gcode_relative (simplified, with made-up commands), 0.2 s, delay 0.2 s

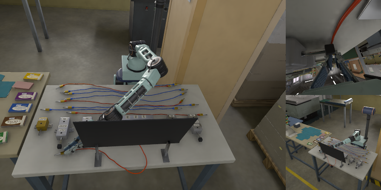R 677 -385 951, 26 -78 -56, 95 32 0, 11. Base. Camera 1202 -153 1809, -72 14 -68, 11 99 9

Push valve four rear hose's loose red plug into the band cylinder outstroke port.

G91 G1 X-1.1 Y7.8 Z10.0 A0.4 B-0.3 C0.1 S0.1
